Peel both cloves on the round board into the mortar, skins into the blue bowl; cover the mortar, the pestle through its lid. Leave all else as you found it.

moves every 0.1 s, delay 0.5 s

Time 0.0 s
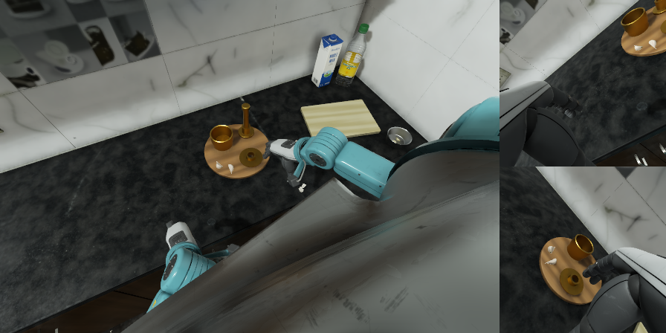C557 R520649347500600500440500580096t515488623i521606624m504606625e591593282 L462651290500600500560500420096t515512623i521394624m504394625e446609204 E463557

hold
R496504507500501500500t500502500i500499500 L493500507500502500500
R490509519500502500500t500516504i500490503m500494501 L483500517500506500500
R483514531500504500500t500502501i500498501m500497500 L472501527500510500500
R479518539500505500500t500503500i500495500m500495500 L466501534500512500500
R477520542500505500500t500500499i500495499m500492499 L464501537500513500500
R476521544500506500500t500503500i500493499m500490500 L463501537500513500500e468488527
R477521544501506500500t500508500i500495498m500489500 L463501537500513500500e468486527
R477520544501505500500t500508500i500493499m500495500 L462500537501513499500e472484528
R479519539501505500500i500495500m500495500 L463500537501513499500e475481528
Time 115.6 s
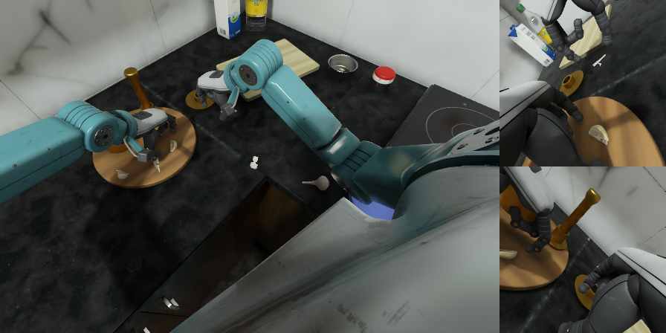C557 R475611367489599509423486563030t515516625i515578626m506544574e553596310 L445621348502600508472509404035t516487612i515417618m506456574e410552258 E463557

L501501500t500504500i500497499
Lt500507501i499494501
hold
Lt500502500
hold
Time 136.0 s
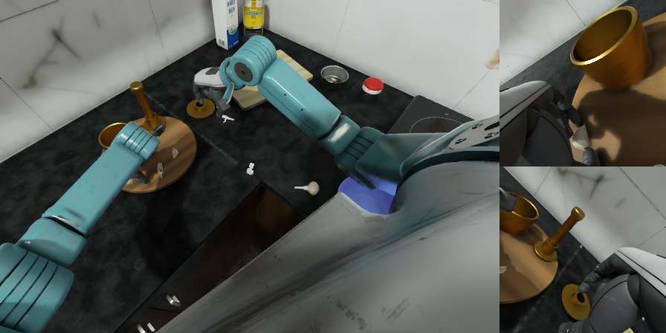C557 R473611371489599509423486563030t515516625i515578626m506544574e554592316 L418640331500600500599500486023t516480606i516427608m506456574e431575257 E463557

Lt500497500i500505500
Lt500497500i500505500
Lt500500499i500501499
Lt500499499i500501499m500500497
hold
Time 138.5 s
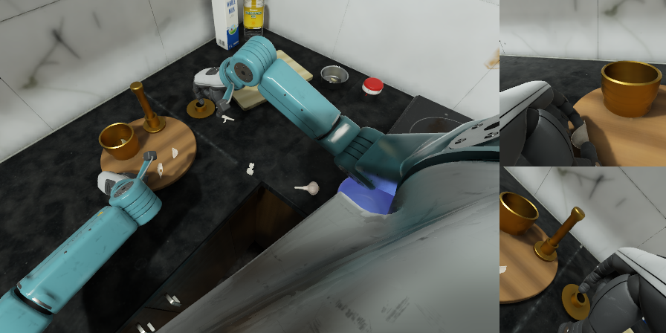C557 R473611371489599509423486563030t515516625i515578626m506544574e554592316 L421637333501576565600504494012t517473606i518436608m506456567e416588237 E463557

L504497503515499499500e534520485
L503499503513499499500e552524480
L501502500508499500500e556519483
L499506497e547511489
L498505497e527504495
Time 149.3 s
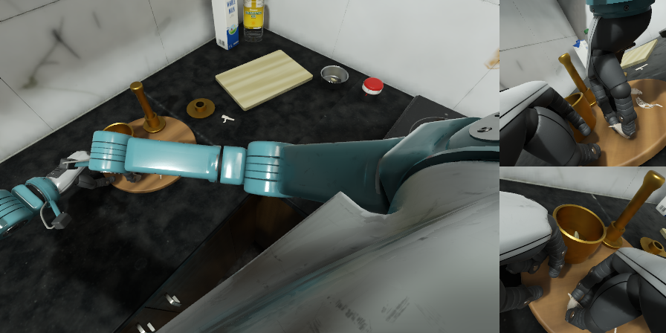C557 R423634332475596485501516599008t515535625i521558626m504558626e508587307 L411631332532587537487543411006t515469624i515439625m506456575e391553240 E463557

Ri500493498
hold
Ri500493497m500496498
hold
hold
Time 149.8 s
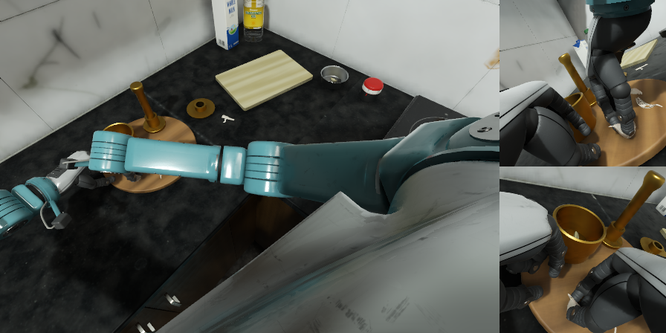C557 R423634332475596485501516599005t515537624i521557625m504556625e508587307 L411631332532587537487543411006t515469624i515439625m506456575e391554240 E463557

R500501500t502516494i499490496m500495498 L505503499501500500500
Rt502520492i499487495m500494497e501498504 L510505498
L512506498
L512505499
R500502500t503520492m501494497 L510504499
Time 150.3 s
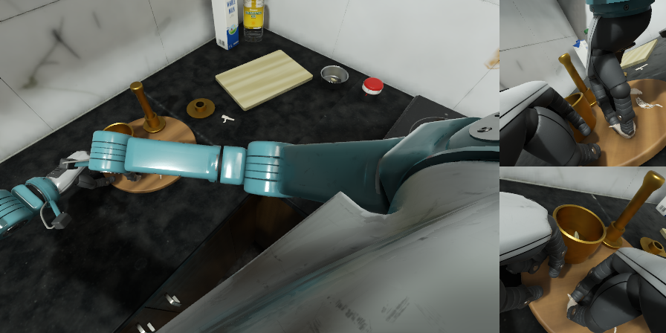C557 R423634332475596485501516599003t515538624i521556625m504556625e508587307 L411631332532587537487543411006t515469624i515439625m506456575e391553240 E463557

L508503498
L504501499
hold
hold
hold
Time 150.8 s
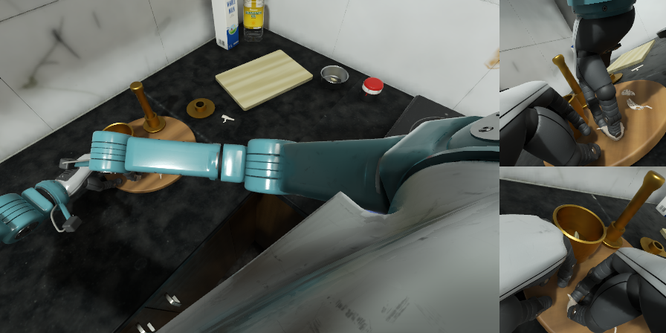C557 R423634332475596485501516599002t515538624i522555625m504556625e508586308 L415633331532587538487544411006t515469624i515439625m506456575e391557238 E463557

L501500499
L502500499
L502500497
L501500497
L500500496
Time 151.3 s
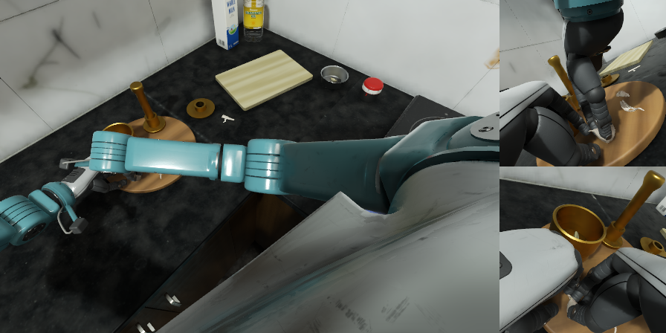C557 R423634332475596485501516599002t515538624i522555625m505556625e508586308 L417633331532587538487544411006t515469624i515438625m506456575e391558237 E463557

L500500496
L500500496i500502500
L500501496i500503500
L500501496
L500501496i501505499
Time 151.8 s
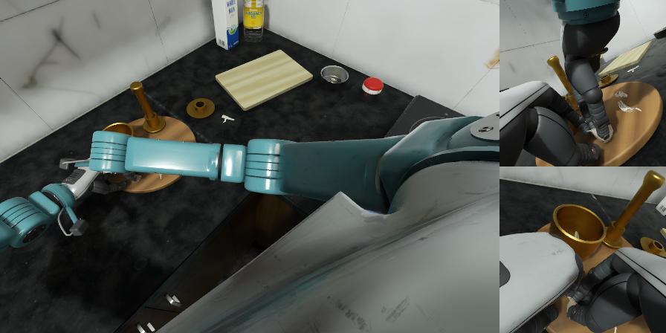C557 R423634332475596485501516599002t515538624i522555625m505556625e508586308 L418633330532587538487544411007t515469624i515437626m506456575e390558236 E463557

R500502501 L500501496i501506498
L500501496i501507498
Li501508498
R500502502500501500500t506522491i499491496m500493497 L501501498
Li501508498
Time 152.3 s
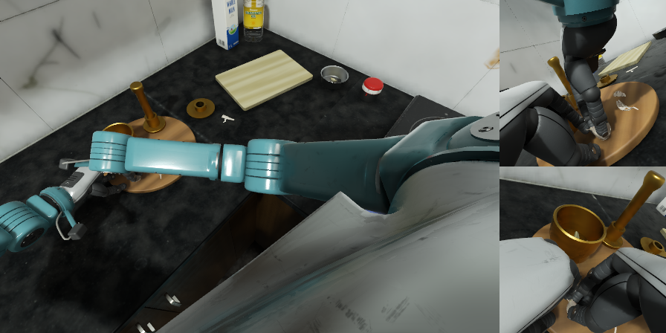C557 R423634332475596485501516599002t514538624i522554625m505556625e508586308 L418633328532587538487544411008t515469624i515434626m506456575e389559234 E463557

hold
Li501508498
hold
R500501502 L500500498i501508498
R500500502t507523491i499493497 L501500497i501508498
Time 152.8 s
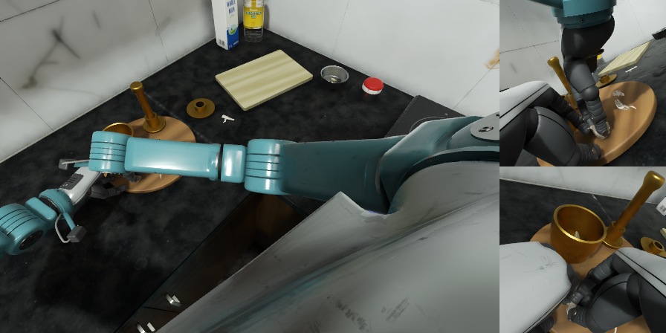C557 R423634332475596485501516599003t513536624i522552624m504556625e508586308 L418633327532587538487544411007t515469624i515436626m506456575e388559233 E463557

R500499502 L501500497i501508498
Li500502499
R500499500i498487495m500493497 Li499496501
Rt500509496i499491496m500497499 L499500500i499494502
Rt499503499i499494498m500499500
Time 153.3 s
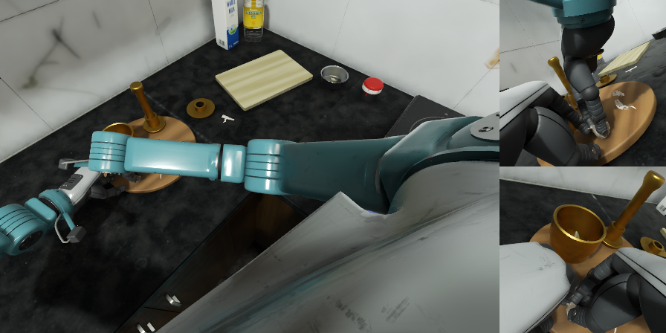C557 R423634332475596485501516599003t513536624i522552624m504557625e508586308 L417633327532587538487544411006t515469624i515438625m506456575e388559233 E463557

Rt499498501i500497499m500501501
Rt500497501i500498499m500502501 Li500499500
R500499499t500491503i500502501m500501502 L498497499
R500496499t500490503i500504501m500506502 L496493499
R499494500t500485503i500508501m500510501 L493490502
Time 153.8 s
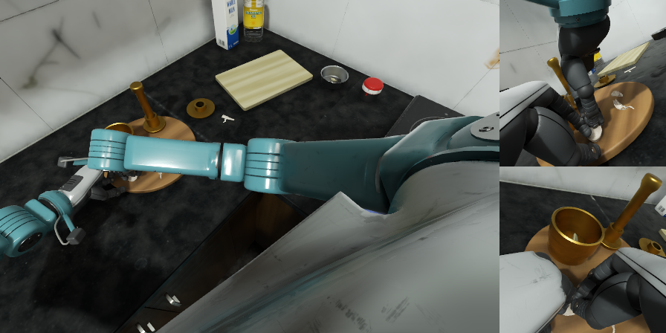C557 R423633332475596485501516599000t516547621i521553624m504552623e508586308 L418633326532587538487544411005t515469624i516440625m506456575e388559232 E463557

R499493501t500490501i500507500m500509500 L491489505
R500495500t500495500 L489492509
R500497500 L488498511
R500499500 L489502511
L492503509
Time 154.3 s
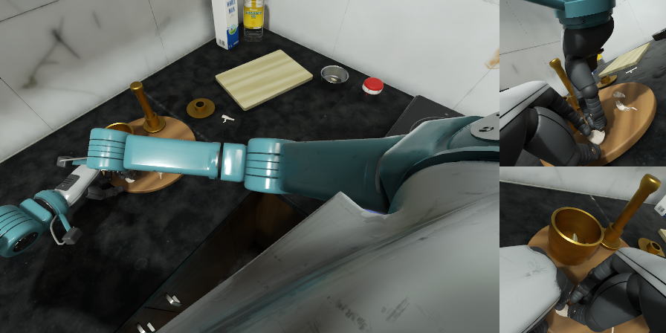C557 R423632332475596485501516599004t515537624i521557626m504556626e508586308 L417631326532587538487544411006t515468624i516439625m506456575e387558231 E463557

L496502505500500501500
hold
hold
hold
R497500500500504497500e490491501 L492501497500499498500
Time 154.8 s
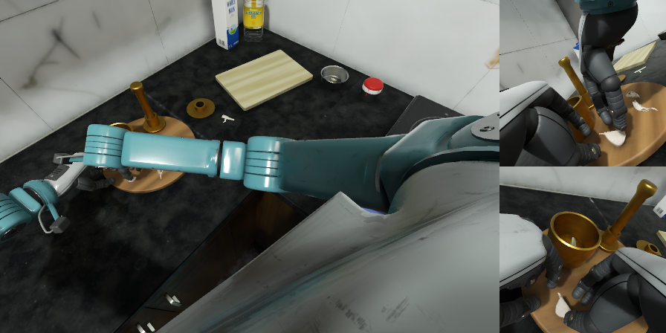C557 R423630332475596485501516599018t515530624i521563626m504563625e508586308 L411629331533587538487544411006t515468624i516439626m506456575e389553238 E463557

R494501499500508493500e478482500 L484501494500498497500
R492500498500510490500e470476497 L479501493499498497500
R493501499500511489500e468474492 L480502493499498497500
R494502500500510490500e468473488 L481501494500498497500e498505493
R494505499500508492500e471474486 L483502493500498497500e498507492
R496507499500505496500e481483489 L488501495e498504495
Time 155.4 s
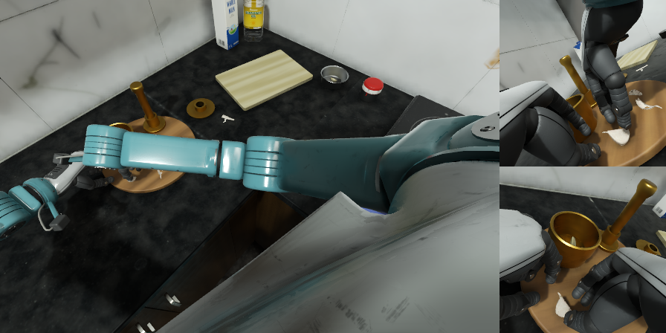C557 R423630332476596485503516599018t515530624i521563626m504563625e507584308 L410630331532587538487544411006t515468624i516439626m506456575e389553238 E463557

R499508500e492493494 Le500502498
R501506501e498499498
R501503501
hold
hold
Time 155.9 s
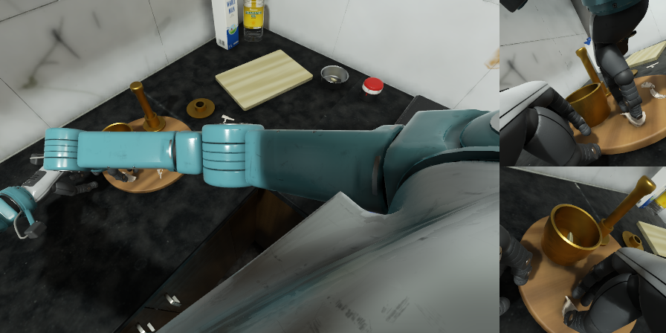C557 R420632331491599488523514596018t515530624i521563626m504563625e491571304 L400630327536585538493544410006t515468624i516439626m506456575e388554235 E463557

hold
Rt500505500i500494500m500495500
hold
Rt500505500i500494500m500494500
Rt500505500i500494500m500494500
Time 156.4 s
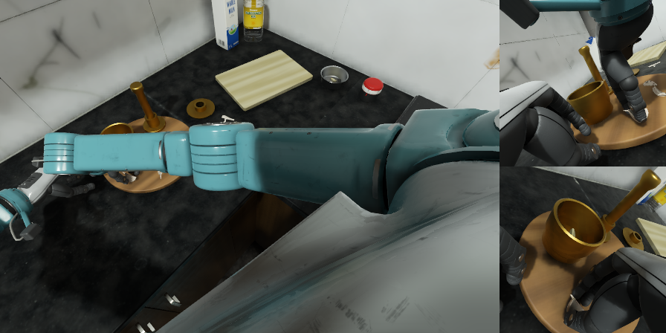C557 R420635332491599488525514596018t515530624i521563626m504563625e489570303 L399631327536585538494543410006t515468624i516439626m506456575e388555235 E463557

Rt499500500i500499500m500494500
Rt500503499i500497499m500499499
Rt501509497i499494498m500500499
Rt501514495i499491496m500499498
Rt501514495m500497498
Ri500491496m500496498
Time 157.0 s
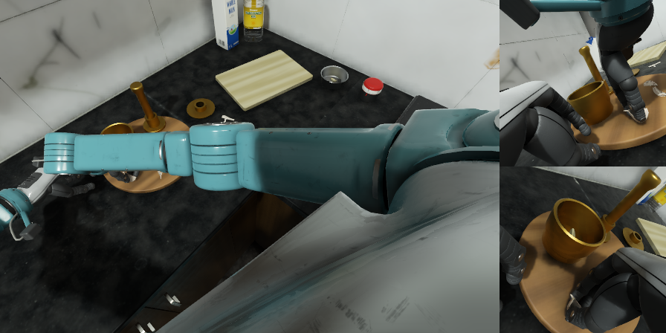C557 R420634332491599488525514596007t515535625i521557626m504556626e489570303 L399631327536585539494543410006t515468624i516439626m506456575e388555235 E463557

hold
hold
R501500500501495501500
R502500500501491502500e515506518 L501500500
R504501501501488502500 L507501502
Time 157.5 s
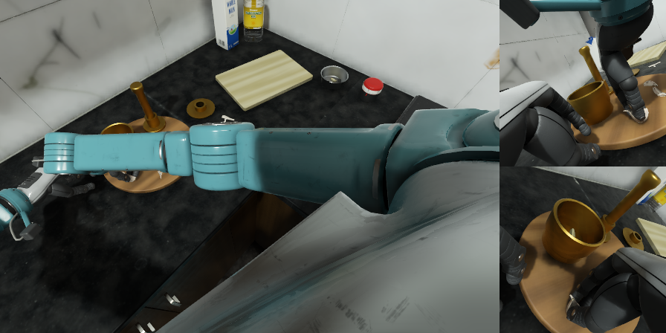C557 R420635332491599488525514596004t515537624i521556625m504556625e489570303 L399631327536585538493543410006t515468624i516439626m506456575e388555235 E463557

R505501501500488502500e519502523 L513501503499500500500
R505501500500488503500e518500522 L517502503
R504501500500488503500e517498521 L517502503
R504501500500488503500e517500517 L517503504
R504501501500489503500 L517503503
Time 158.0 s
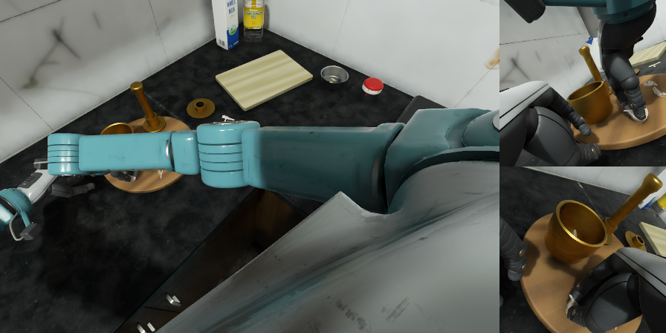C557 R420634332491599488518513597003t515537624i522555625m504556625e492571306 L399631327536585538493543410006t515468624i516439626m506456575e388555235 E463557

R502501501500493502500t503512497 L518502504
L517502503500501500500
L514502502
L511502502
L509501502
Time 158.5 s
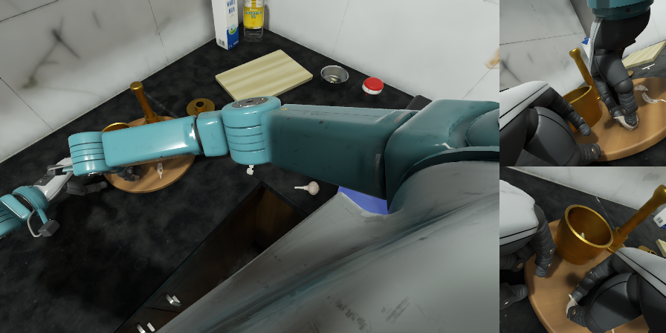C557 R422634332488598487494512599003t515537624i522555625m504556625e503572318 L408632329536585538494543410006t515468624i516439626m506456575e389557235 E463557

L508501501
L505501500
hold
hold
hold
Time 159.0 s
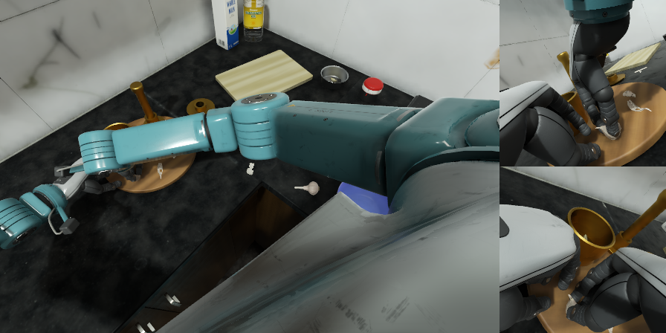C557 R423634332487598486490512599003t515537624i522555625m504555625e504572319 L415633330536585537493543410006t515468624i516439626m506456575e390559235 E463557

R500502500t503519493i498487495m500495498 L501500499
Rt503522491i498484494m501494498 L502499497
Rt504523490i498484493m501493497 L502499496
R500502501 L502500495
R500502502 L502501495
L501502496
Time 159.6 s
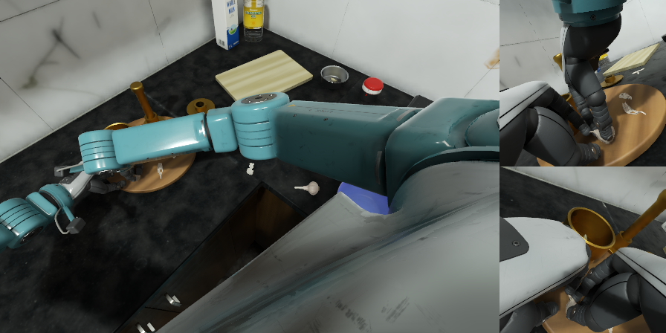C557 R423634332487598486490512599003t515537624i522555625m504555625e504572319 L417633330536585537493543410006t515468624i516439626m506456575e390560235 E463557

R500502503 L501503496i500503499
L500503496i500504499
R500502503t504524490i501487495m500495498 L500504496i501506498
L499505497i501507498
L499505498i501508498
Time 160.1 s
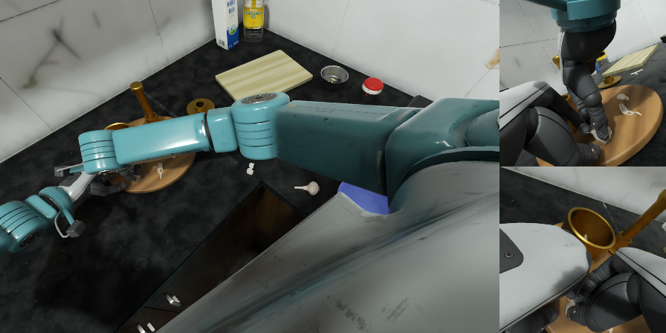C557 R423634332487598486489512599002t515537624i519554625m505554625e504572319 L418632328536585538493543410007t515468624i515436626m506456575e388561232 E463557

Li501508498
L500502499i501508498
R499502501
Li499498501
Li499496501
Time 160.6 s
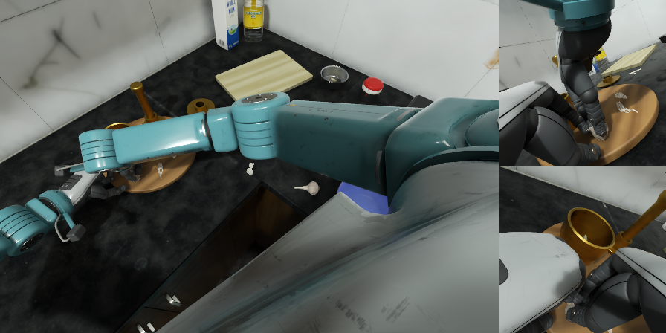C557 R423634332487598486489512599002t514536625i520552624m505554625e504572319 L418633327536585538493543410008t515469624i515434626m506456575e388562231 E463557

Li499496501
L497499501
R500503500 L493498502
R500504499 L491496505
R500505499 L494495510
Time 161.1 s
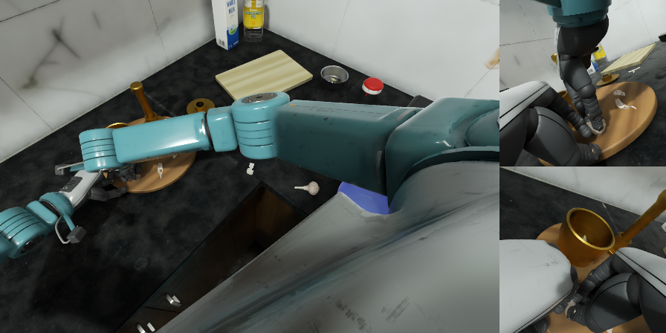C557 R423634333487598486489512599001t515537624i521553625m505554625e504572319 L418634326536585537493543410005t515469624i516441625m506456575e388562231 E463557

L500496512
L505497510
L506499506
hold
hold
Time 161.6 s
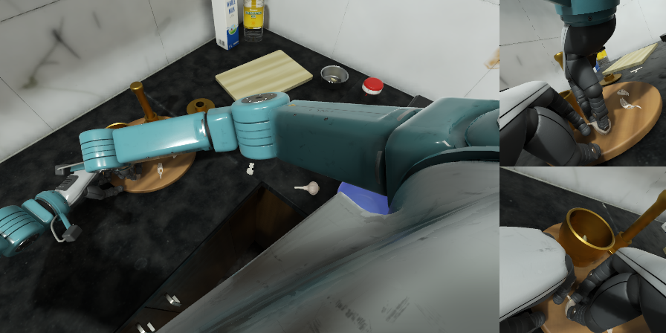C557 R423634333487598486490512599001t515537624i521553625m505554625e504572319 L415634327536585537493543410006t515469624i515439625m506456575e388560232 E463557

hold
hold
L500501499
L501501498
L502501498
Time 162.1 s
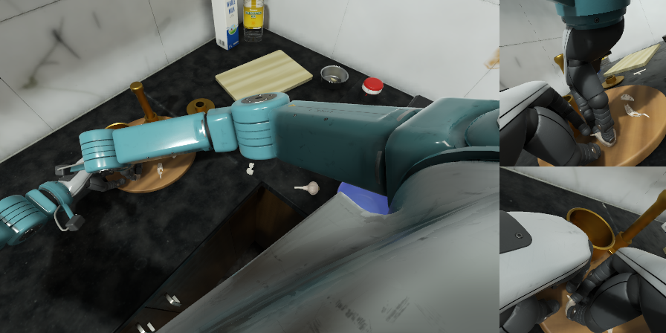C557 R422634333487598487490512599001t515538624i521553625m505554625e504572319 L417632331536585537493543410006t515469624i515439625m506456575e390559236 E463557

L503501498
L502501498
L501500498
L501500498
Li500501500
L500501500
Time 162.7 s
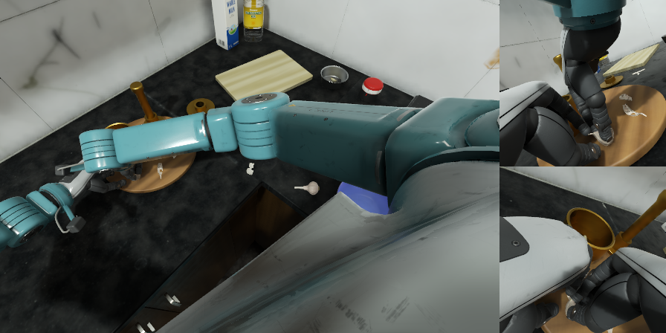C557 R422634333487598487490512599001t515537624i521553625m505554625e504572319 L417632330536585537493543410006t515469624i515438625m506456575e389560234 E463557

Li500502500
hold
L500501500
L500501499
L501502498i500503499
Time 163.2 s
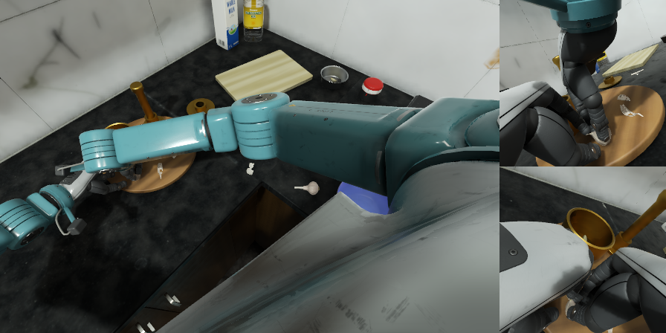C557 R422634333487598487489512599001t515537624i521553625m505554625e504572319 L418632329536585538493543410007t515468624i515437626m506456575e389560233 E463557

R500505501
L500502498i501504499
L500503498
R500505502 L501503498
L501503498i500505499
L501503497
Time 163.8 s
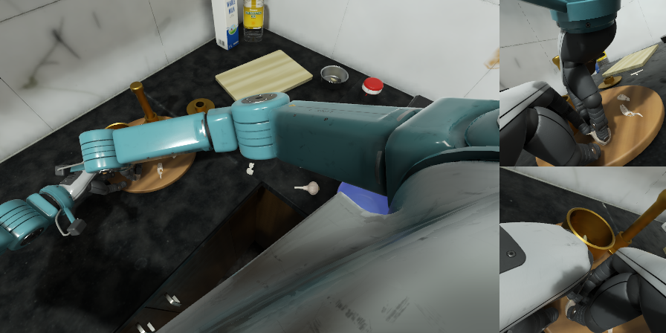C557 R422634333487598486489512599001t515537624i521553625m505554625e504572319 L418632329536585538493543410007t515469624i515437626m506456575e389561233 E463557

R500505502 L500504497i501506498
Li501507498
Li501508498
hold
Li501508498
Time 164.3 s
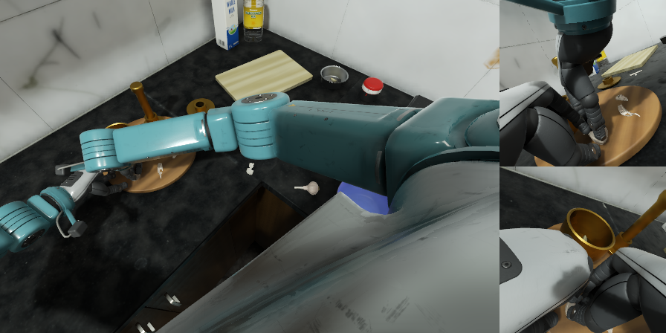C557 R422634333487598486489512599001t515537624i521553625m505554625e504572319 L418632329536585538493543410007t515469624i515436626m506456575e389561232 E463557

hold
L499503499i501508498
L497499501
L495496503i501509498
L493497506
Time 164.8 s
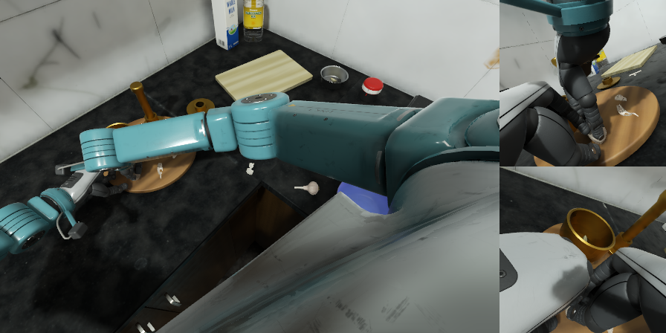C557 R422634333487598486489512599001t515537624i521553625m505554625e504572319 L419632328537585538493543410007t515469624i515437626m506456575e388562232 E463557

L493500507
L495502507
L497504505i500502499
L499504503i500499500
Li499497501
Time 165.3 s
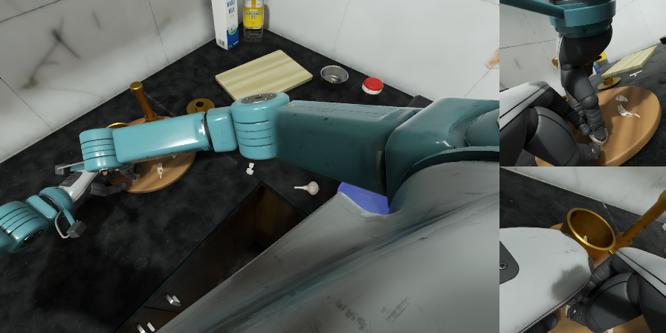C557 R422634333487598486489512599001t515537624i521553625m505554625e504572319 L418631329536585538493543410005t515469624i516441625m506456575e388560233 E463557

Li499496502
Li499495502
L500503501i499494502
Li499494501
R501505501500500499500i499484493 Li499494501
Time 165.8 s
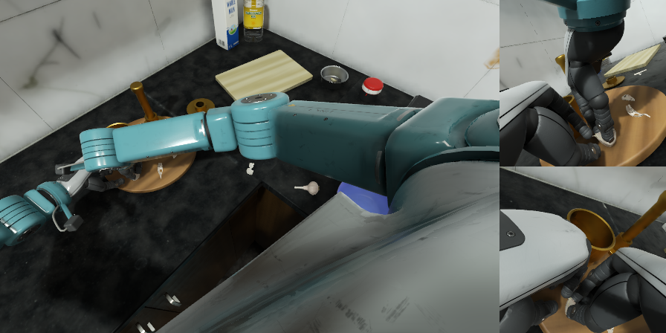C557 R422634333487598486489512599001t516538624i521554626m505554625e504572319 L416632331536585538493543410003t515469624i516445623m506456575e390559236 E463557

Li499494501
hold
Li500499500
Li500502500
L499501502
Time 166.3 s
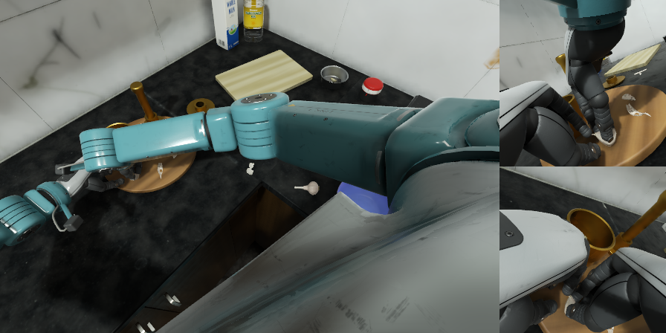C557 R422634333487598486489512599001t517538624i521555626m505553625e504572319 L416632331536585538493543410005t515468624i516441625m506456575e390559236 E463557

L498502504
L498502503i500502499
L499502501
hold
L500501499
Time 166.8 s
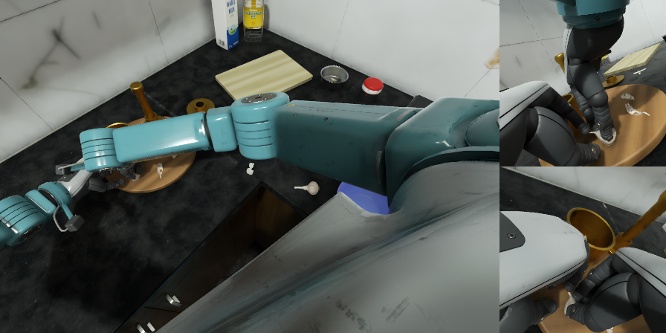C557 R422634333488598486489512599001t517538624i522555626m505554625e504572319 L416632331536585537493543410007t515469624i515436626m506456575e390560236 E463557

Li500499500
Rt500522491m500496498
L500501500
hold
hold
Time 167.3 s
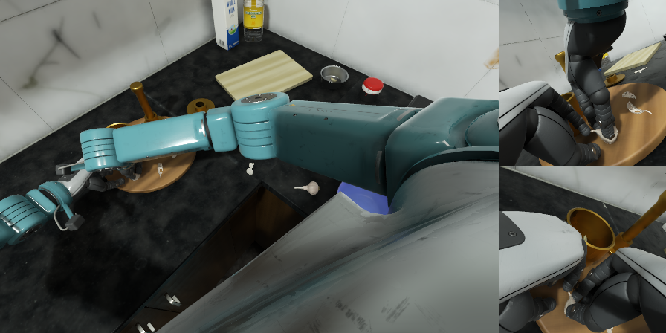C557 R422634333488598486489512599001t517538624i522555626m505554625e504572319 L415633332536585537493543410006t515469624i515439625m506456575e391560237 E463557

hold
L501500499
L501501498
L501501497i500501500
L501501497
L501501497
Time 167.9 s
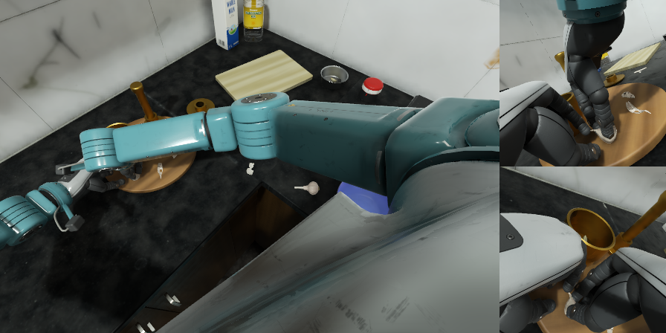C557 R422634333487598486489512599001t516538624i522555626m505554625e504572319 L416633331536585537493543410006t515469624i515438625m506456575e391560236 E463557

L502501498i500503500
Li500504500
Li501505499
Li501505499
L500500500i501505499
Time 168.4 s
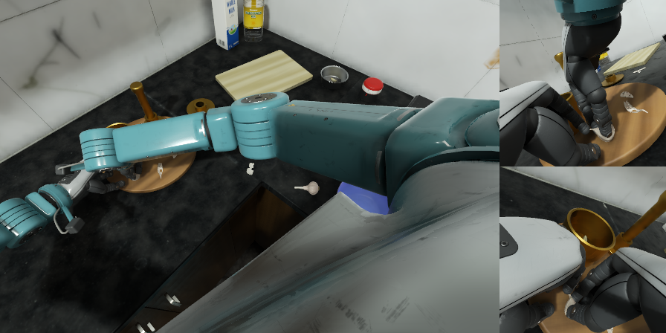C557 R422634333488598486489512599001t516538624i521554626m505554625e504572319 L416633330536585538493543410007t515469624i515436626m506456575e390560235 E463557

hold
L500500499i500504499
L501500498
L501500498
Rt503523490i499487494m500494497 L501500497i501504498
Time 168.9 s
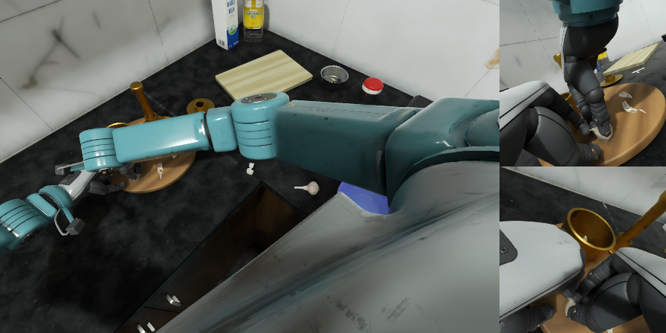C557 R422634333488598486489512599001t515538624i521553625m504555625e504572319 L416633330536585537493543410006t515469624i515438626m506456575e390561234 E463557

L501500497
L502500497
Rt504524490i497490495
hold
L500501499
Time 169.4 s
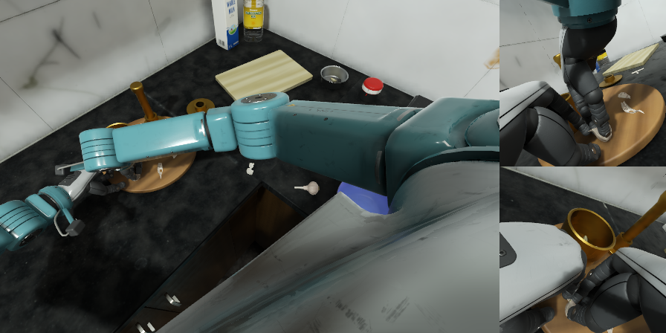C557 R422634333488598486489512599001t514537624i522553625m504555625e504572319 L417633329536585538493543410006t515469624i515438626m506456575e389561234 E463557

Rt507524490
hold
L500500500
L499500502
L497500504
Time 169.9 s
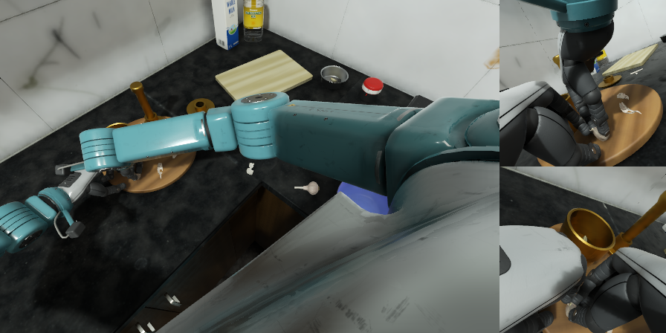C557 R422634333488598486489512599002t512537624i520551624m504556625e504572319 L417633328536585538493543410006t515469624i515438625m506456575e388561232 E463557

Rt508524490i500490496m500492497 L495500503
L494499501i500503500
L495499500
hold
Ri499486494m501494497 Li499498500
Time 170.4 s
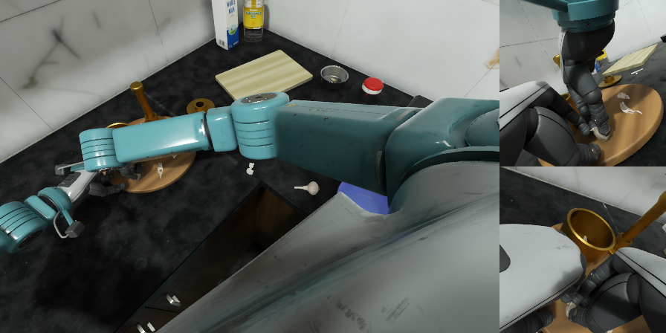C557 R422634333488598486489512599002t512537624i520551624m504556625e504572319 L417633329536585537493543410006t515469624i516438625m506456575e389561232 E463557

Li499497500
hold
hold
hold
L499501501
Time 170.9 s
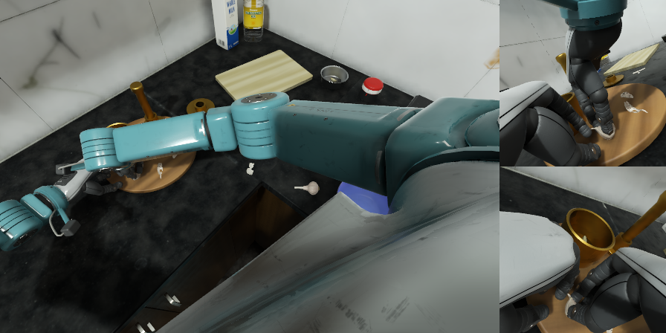C557 R422634333488598486489512599001t515539623i521554625m504555625e504572319 L415632329536585537493543410004t515469624i516442625m506456575e389559234 E463557

hold
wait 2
L499501502
L498501504
L498500505
L500501504
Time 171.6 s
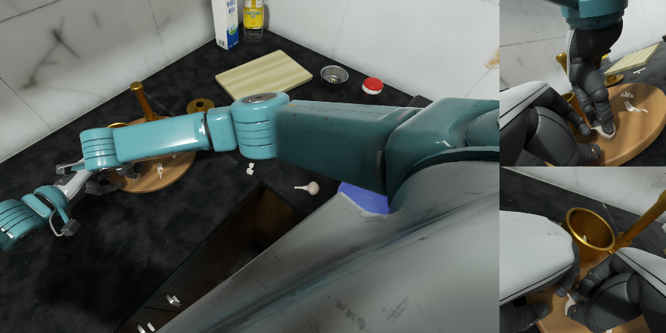C557 R422634333488598486489512599001t515538623i523554625m504555625e504572319 L415632329536585537493543410006t515469624i515439625m506456575e389559234 E463557

L502502502
hold
L501501500
hold
Rm500493496 L500501500
hold
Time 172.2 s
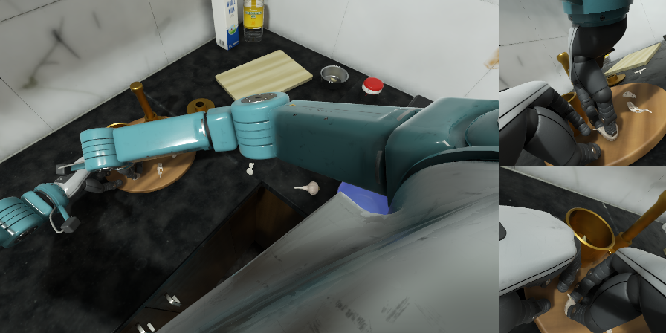C557 R422634333488598486489512599001t515538623i523554625m504555625e504572319 L415632331536585537493543410006t515469624i515439625m506456575e390559236 E463557

hold
L500501500
L501501500i500499501
R499504499 L502501500
R498504499
